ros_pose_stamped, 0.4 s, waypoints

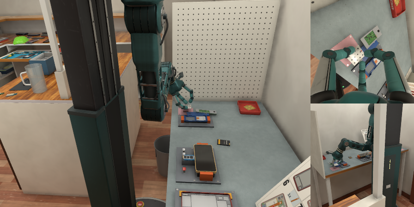R 155 389 62, 59 12 -80, 55 -78 30, 34, tips 0 -30 152, 12 7 147, -27 16 152. Base. Camera 316 -682 629, -27 84 -47, 96 28 -4
pose: {position: {x: 0.1550, y: 0.3890, z: 0.0621}, orientation: {x: 0.889, y: 0.328, z: 0.314, w: 0.051}}
gripper: {position: 0.0335}
thumb: {thumb_x: 0.0000, thumb_y: -0.0299, thumb_z: 0.1523}
index: {index_x: 0.0122, index_y: 0.0070, index_z: 0.1473}
middle: {middle_x: -0.0270, middle_y: 0.0156, middle_z: 0.1523}
base: {forward: 0.0000, left: 0.0000, turn_left: 0.000}

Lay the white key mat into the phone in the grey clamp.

pose: {position: {x: 0.1839, y: 0.3154, z: 0.0648}, orientation: {x: 0.888, y: 0.332, z: 0.314, w: 0.050}}
gripper: {position: 0.0186}
thumb: {thumb_x: 0.0000, thumb_y: -0.0188, thumb_z: 0.1487}
index: {index_x: 0.0119, index_y: 0.0069, index_z: 0.1471}
middle: {middle_x: -0.0132, middle_y: 0.0077, middle_z: 0.1472}
